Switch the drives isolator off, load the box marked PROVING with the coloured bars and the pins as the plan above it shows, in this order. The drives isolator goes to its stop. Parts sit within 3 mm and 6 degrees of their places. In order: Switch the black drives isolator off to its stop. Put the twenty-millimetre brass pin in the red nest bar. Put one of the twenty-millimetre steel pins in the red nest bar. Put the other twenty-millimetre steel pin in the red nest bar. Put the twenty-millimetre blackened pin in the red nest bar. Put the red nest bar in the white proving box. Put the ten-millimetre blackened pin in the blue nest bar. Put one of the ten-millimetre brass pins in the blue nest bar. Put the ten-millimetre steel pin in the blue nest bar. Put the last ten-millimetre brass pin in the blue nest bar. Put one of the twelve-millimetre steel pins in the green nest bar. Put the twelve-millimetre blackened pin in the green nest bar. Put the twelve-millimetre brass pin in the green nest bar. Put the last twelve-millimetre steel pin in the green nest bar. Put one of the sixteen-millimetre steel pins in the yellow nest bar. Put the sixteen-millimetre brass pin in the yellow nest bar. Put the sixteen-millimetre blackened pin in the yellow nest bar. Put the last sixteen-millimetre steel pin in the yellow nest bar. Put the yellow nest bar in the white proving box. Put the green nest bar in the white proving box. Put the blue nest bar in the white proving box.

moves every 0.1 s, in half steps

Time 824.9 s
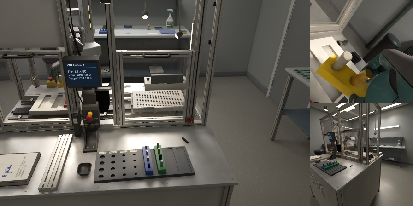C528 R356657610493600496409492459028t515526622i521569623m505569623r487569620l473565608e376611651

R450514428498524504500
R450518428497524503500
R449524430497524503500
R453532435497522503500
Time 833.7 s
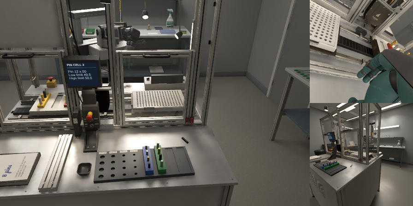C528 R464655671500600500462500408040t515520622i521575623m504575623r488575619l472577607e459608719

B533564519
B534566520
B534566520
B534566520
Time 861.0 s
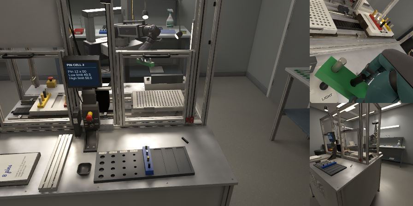C528 R485654694504600498424502435029t515523622i520567623m504568623r487569619l472563607e487608735

B487449513
B487452512
B488454512
B489457511
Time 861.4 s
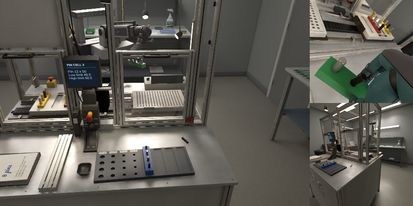C528 R470654688504600499426502432029t515523622i520567623m504568623r487569619l472563607e470608729

B490461510
B491464509
B491467508
B492471508
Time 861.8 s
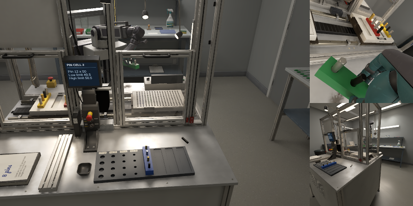C528 R459654682504600499428502430029t515523622i520567623m504568623r487569619l472563607e458608723

B493475507
B495479505
B496483504
B496486504
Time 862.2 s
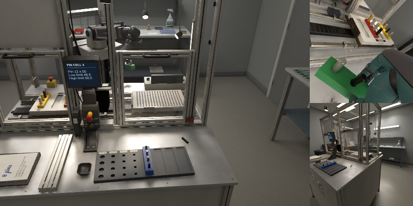C528 R452654679504600499430502429029t515523622i520567623m504568623r487569619l472563607e450608720

B497490503
B499495501
hold
hold
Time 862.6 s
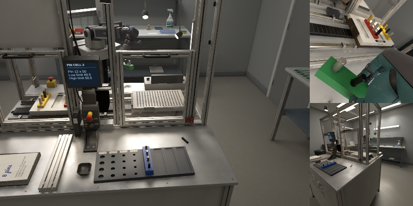C528 R450654678504600499430502429029t515523622i520567623m504568623r487569619l472563607e448608719

hold
hold
R487500477500504500500
R473504457500510503500
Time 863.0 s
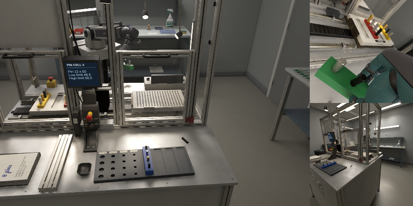C528 R449654676504600499429502429029t515523622i520567623m504568623r487569619l472563607e448608717

R462506440500514503500t501520494i500489498
R457506430498516504500
R453506425498516504500
R453506425498518504500
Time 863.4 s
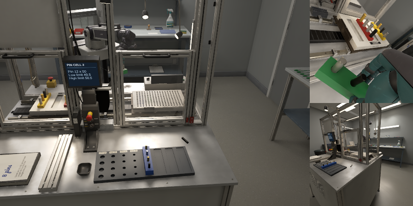C528 R440656663501600498422500438029t514523622i521567623m504568623r487569619l472563607e444609704

R452506424498518504500
R453508422498518504500
R454508424498516504500
R454508427497516505500
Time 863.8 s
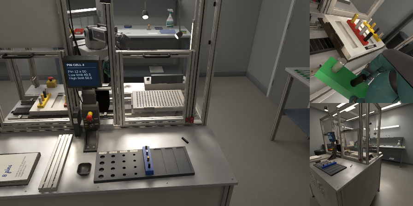C528 R429658646499600498414497449029t514523622i521567623m504568623r487569619l472563607e440611687

R453508425497518505500
R453508425498518504500
R456508425498516504500
R454508427498516504500
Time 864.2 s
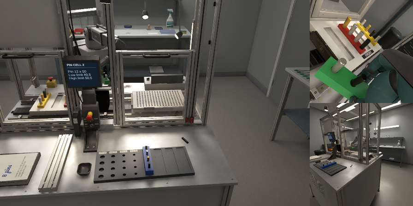C528 R420661632495600497409495459029t514523622i521567623m504568623r487569619l472563607e435614669

R454508427498518504500
R454510427498518504500
R456510425498516504500
R454512427498516504500
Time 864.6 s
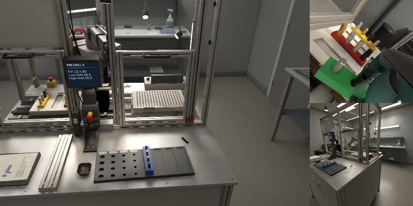C528 R408664614492600497404492473029t514523622i521567623m504568623r487569619l472563607e430617651

R454512427498516504500t503519494m501496498
R454514427497516505500
R455516428497516505500
R459520433498516504500t502522493i500488498
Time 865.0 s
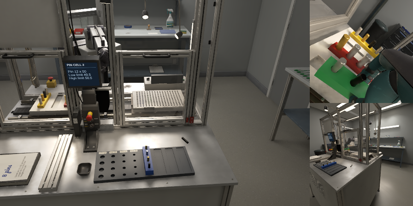C528 R397667599488599497402488485029t515523622i521567623m505568623r487569619l472563607e424621632

R466526445500514503500t502524492i500487497m500495499r500498500
R476526460500510503500
R487514480
Ri499486497r500497499
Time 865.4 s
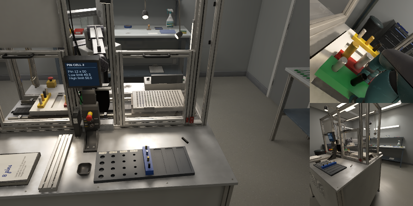C528 R391673590486599498401486493029t515524622i522568623m505569623r487569620l472563607e420626621

hold
hold
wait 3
R503496500
hold
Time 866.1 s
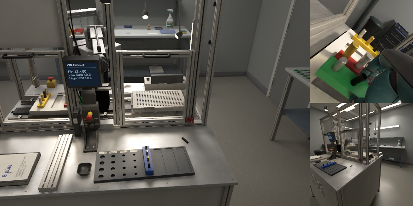C528 R391673590486599498401486492029t515524622i521568623m505569623r487569619l472563607e420626621

hold
hold
R503506503
R507514505501498502500
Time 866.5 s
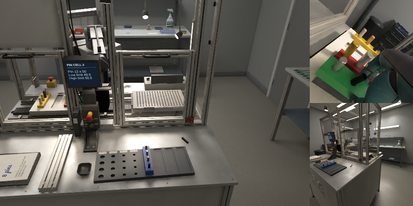C528 R392674590486599498401486492029t515524622i521568623m505569623r487569619l472563607e420626621

R505514503
R503508503
R505502506
R506498508502500499500
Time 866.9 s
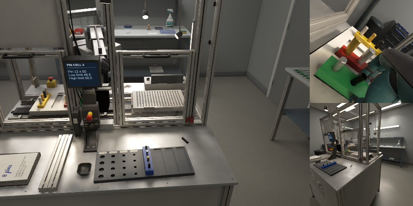C528 R393676591486599498401486491029t515524622i521568623m505568623r487569619l472563607e421629622

R501502504506500488500
R494506499508500478500
R494508499506500482500
R497506500505500491500
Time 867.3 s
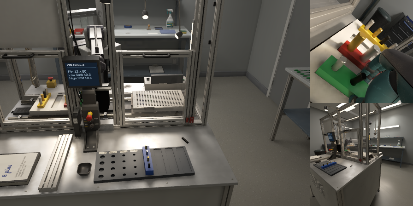C528 R392678591497600503400497491029t516525622i521568623m505569623r487569619l472563607e417627621

R499506498
R499506498
R500502500t501522493m500494498
hold
hold
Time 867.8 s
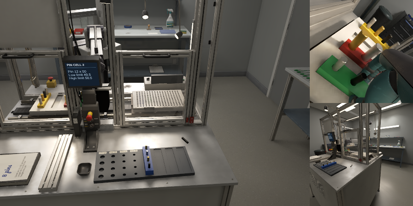C528 R392679591498600503400499491029t516524622i521568623m504569623r487569619l472563607e416628620

Rt500511497i500493499m500497499r500499500
Rt500501500i500501500m500501500r500501500
Rt500499500l500501500
hold
Rt500499500i500501500m500501500r500501500l500502500
R502494499t500499500r500502500l500502500
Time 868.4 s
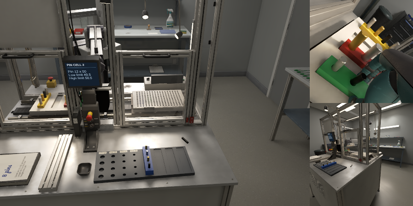C528 R392679591498600504400499491032t516523622i521570624m504570624r487570619l472564607e415628620

R502474499t500495500i500505500m500505500r500505500l500506500
R503450503i500506500r500505500l500509500
R509434518500492500500t499498500
R522428537499484498500i500501499m500501499l501504500
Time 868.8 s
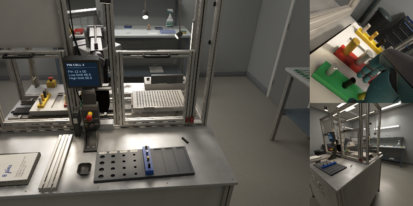C528 R393670592498600503401499489042t516518622i521576624m504575624r487575619l472573608e416620622

R535442559499474498500t500501499l501503500
R544464577500468500500t500501500l500503500
R549478586500464500500t500501500l499503500
R550484588500464500500
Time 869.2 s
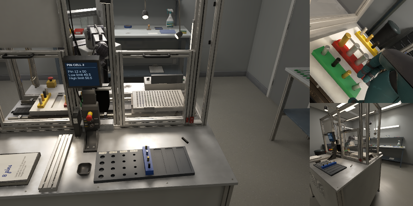C528 R401660608498600502406499467040t515520622i521575623m504575623r487576619l473576607e421612643

R550488588500464500500
R549488586500464497500
R548488585500464497500
R549490586500462497500
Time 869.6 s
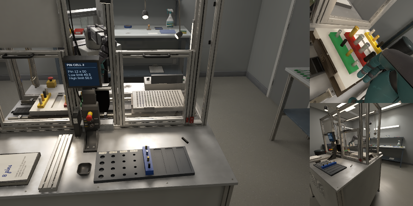C528 R412657627498600501419499442040t515520622i521575623m504575623r487576619l472577607e425610668

R549492586502462499500
R549492586500464500500
R549492584499464498500
R548492582500464497500
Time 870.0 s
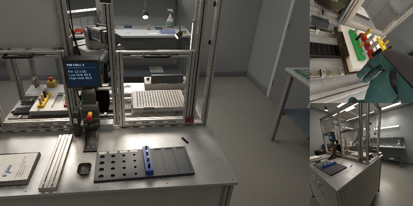C528 R423655645499600500438499421040t515520622i521575623m504575623r487576619l472577607e428609692

R541494570502470499500
R530498553502478499500
R517500527502488499500
hold
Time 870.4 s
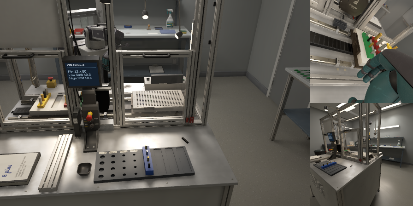C528 R430655657499600500453499412040t515520622i521575623m504575623r487576619l472577607e429608705

hold
hold
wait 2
R500500497
R499502496
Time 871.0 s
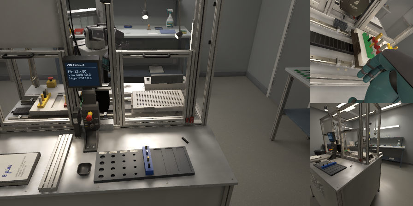C528 R430654657499600500453500412040t515520622i521575623m504575623r487576619l472577607e429608705

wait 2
R502500499
hold
B501501500
B503505501
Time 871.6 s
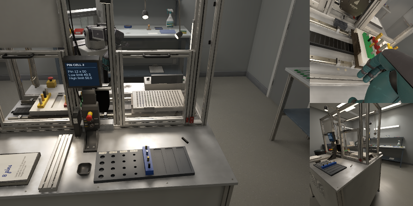C528 R430655657499600500453500412040t515520622i521575623m504575623r487576619l472577607e429608705

B505510502
B508515503
B511520503
B514526504
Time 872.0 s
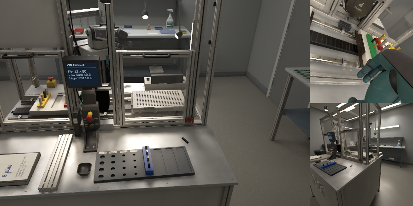C528 R438655659500600500453500412040t515520622i521575623m504575623r487576619l472577607e436608707

B517531505
B520536506
B522540507
B524544508
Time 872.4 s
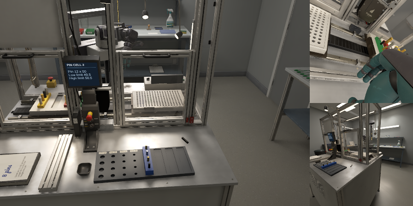C528 R454655664500600500455500411040t515520622i521575623m504575623r487576619l472577607e455608713

B526548508
B528552509
B529555510
B531557510
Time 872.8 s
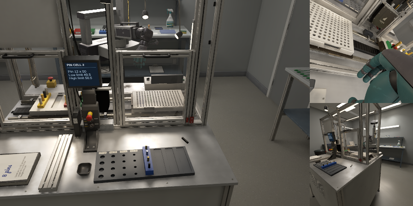C528 R485655674500600500457500410040t515520622i521575623m504575623r487576619l472577607e481608722

B533560510
B534562510
B534563511
B534564511
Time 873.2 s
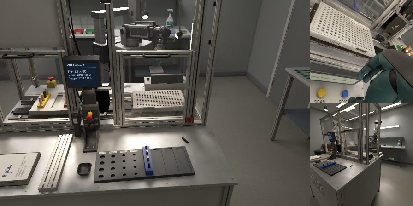C528 R519655686499600500460500408040t515520622i521575623m504575623r487576619l472577607e513608734

B535565511
B535565511
B535565511
B534564511
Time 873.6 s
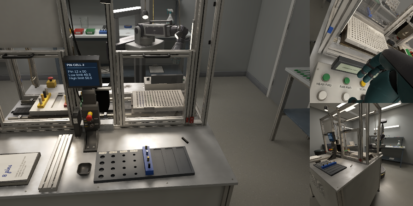C528 R553655700499600500463500407040t515520622i521575623m504575623r487576619l472577607e546608747

B533562510
B533560510
B532558510
B530556510
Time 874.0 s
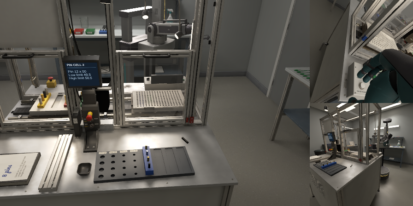C528 R585655714499600500466500406040t515520622i521575623m504575623r487576619l472577607e576608761

B528553509
B527549508
B525546508
B522542507
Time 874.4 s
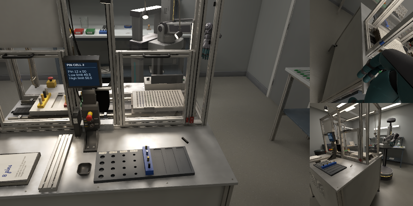C528 R611655726499600500469500405040t515520622i521575623m504575623r487576619l472577607e601608773

B520537506
B518532506
B515528505
B512523504
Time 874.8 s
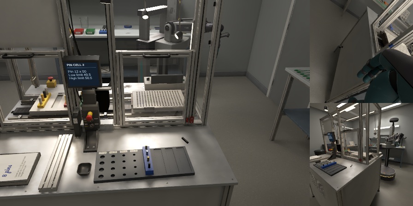C528 R628655735499600500470500405040t515520622i521575623m504575623r487576619l472577607e618608781

B510517503
B507512502
B504507501
hold
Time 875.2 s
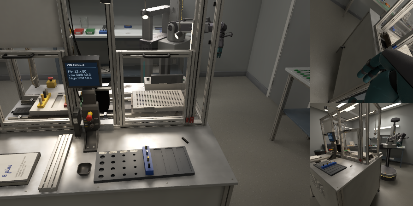C528 R635655738499600500471500404040t515520622i521575623m504575623r487576619l472577607e624608785

hold
hold
hold
hold
B501500500
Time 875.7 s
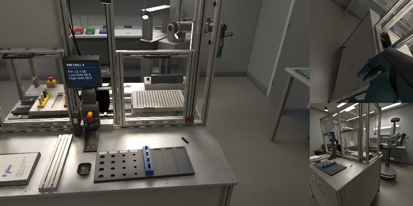C528 R635655738499600500471500404040t515520622i521575623m504575623r487576619l472577607e624608785

B503501498
B505501496
B508502495
B512503493
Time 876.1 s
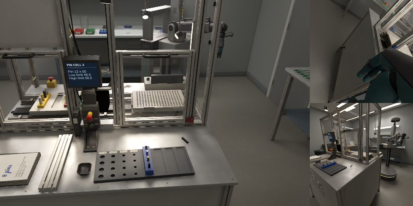C528 R636655737500600500470500405040t515520622i521575623m504575623r487576619l472577607e625608783

B516504491
B519505489
B521506487
B524506485
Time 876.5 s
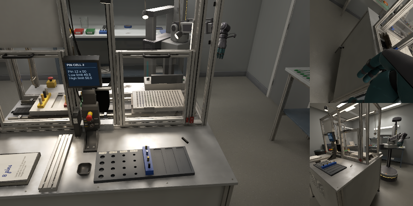C528 R639655731499600500467500406040t515520622i521575623m504575623r487576619l472577607e630608778

B527507483
B531508481
B534508480
B536509478
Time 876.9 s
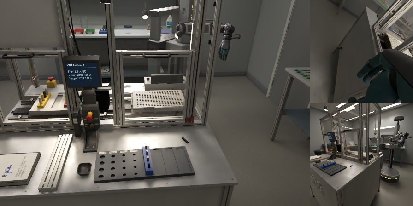C528 R644655721499600500462500408040t515520622i521575623m504575623r487576619l472577607e638608768

B539510476
B542510475
B544510473
B547511472
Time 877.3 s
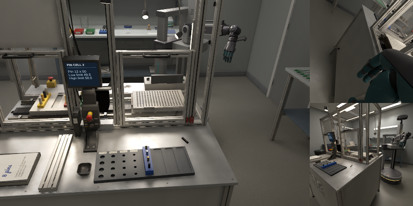C528 R649655710499600500456500410040t515520622i521575623m504575623r487576619l472577607e647608755

B550512470
B552512469
B554513468
B556513466
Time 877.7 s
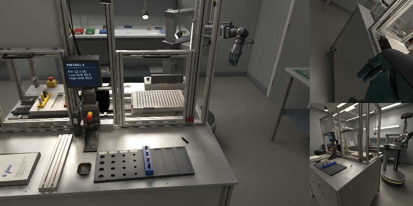C528 R656655690500600500447500415040t515520622i521575623m504575623r487576619l472577607e658608737

B558513464
B560514464
B561515463
B563515461
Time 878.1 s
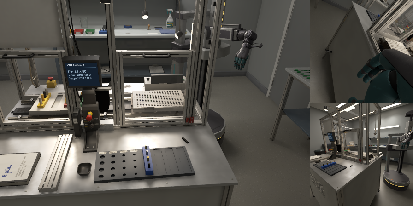C528 R660655672500600500439500421040t515520622i521575623m504575623r487576619l472577607e667608716

B565515461
B567515460
B568515459
B569515458
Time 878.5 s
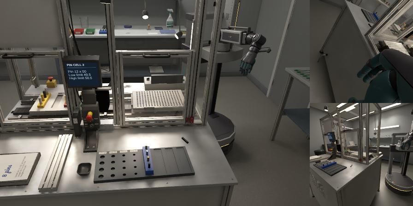C528 R663655645499600500429500430040t515520622i521575623m504575623r487576619l472577607e675608691

B570516458
B570516457
B571516457
B572516457
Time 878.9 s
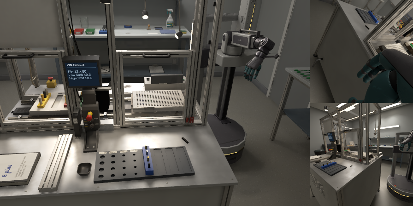C528 R662655623499600500421500439040t515520622i521575623m504575623r487576619l472577607e680608663

B573517456
B573517456
B573516456
B573516456
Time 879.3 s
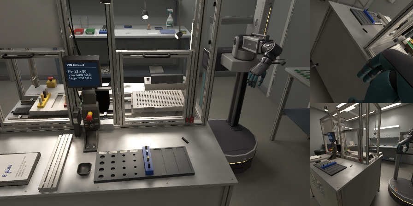C528 R658655594499600500413500451040t515520622i521575623m504575623r487576619l472577607e682608635

B573516456
B572516456
B572516456
B572516457
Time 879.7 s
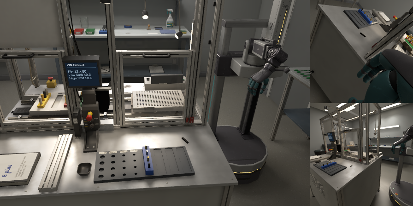C528 R650655569500600500407500463040t515520622i521575623m504575623r487576619l472577607e679608606

B571516458
B570516458
B569516458
B568516459
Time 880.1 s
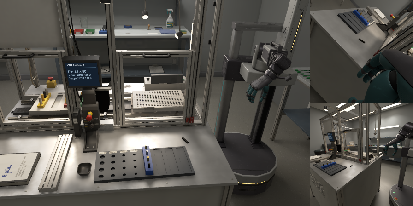C528 R640655545500600500403500475040t515520622i521575623m504575623r487576619l472577607e674608579

B566515460
B565515460
B564515461
B562514463
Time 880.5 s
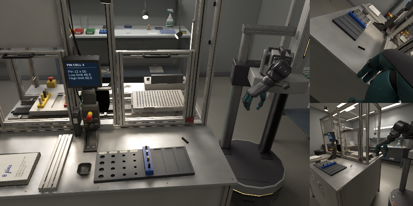C528 R627655525500600500401500487040t515520622i521575623m504575623r487576619l472577607e665608554

B560513464
B558513465
B556513466
B554513467
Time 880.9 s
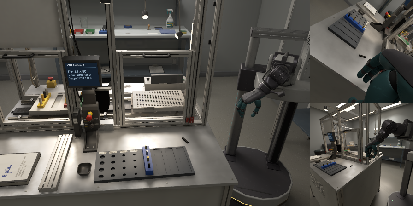C528 R614655509500600500400500498040t515520622i521575623m504575623r487576619l472577607e655608533

B552513468
B550512470
B548511472
B545511473
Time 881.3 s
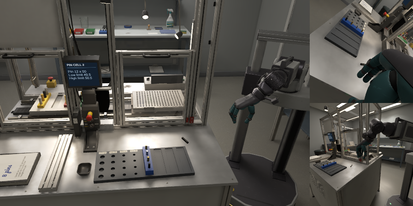C528 R602655495500600501400500507040t515520622i521575623m504575623r487576619l472577607e644608516

B542510474
B539509476
B536509478
B534509479
